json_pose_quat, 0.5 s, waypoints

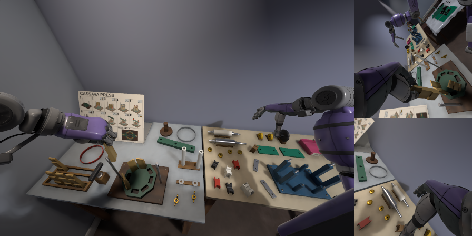R 387 -512 239, 0 0 -100, 100 0 0, 96, tips 15 -12 123, 21 106 124, 4 106 125, -13 107 122. L 445 130 290, 38 -4 -93, 12 99 1, 5, tips 15 -37 124, 24 -58 125, 6 -56 126, -10 -40 65. Base. Camera 139 -25 605, 73 -22 -65, -29 -96 0
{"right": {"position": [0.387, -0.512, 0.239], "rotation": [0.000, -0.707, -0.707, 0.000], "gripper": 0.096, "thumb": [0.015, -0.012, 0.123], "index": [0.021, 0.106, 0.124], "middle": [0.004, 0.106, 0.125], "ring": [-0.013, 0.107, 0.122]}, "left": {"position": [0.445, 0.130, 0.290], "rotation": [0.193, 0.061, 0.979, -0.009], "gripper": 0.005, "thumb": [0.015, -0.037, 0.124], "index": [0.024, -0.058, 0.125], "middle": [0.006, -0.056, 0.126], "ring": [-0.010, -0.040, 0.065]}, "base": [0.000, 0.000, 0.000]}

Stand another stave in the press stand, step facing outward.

{"left": {"position": [0.432, 0.118, 0.163], "rotation": [0.187, 0.199, 0.961, -0.039], "gripper": 0.000, "thumb": [0.016, -0.040, 0.124], "index": [0.024, -0.057, 0.125], "middle": [0.006, -0.055, 0.125], "ring": [-0.010, -0.041, 0.065]}}
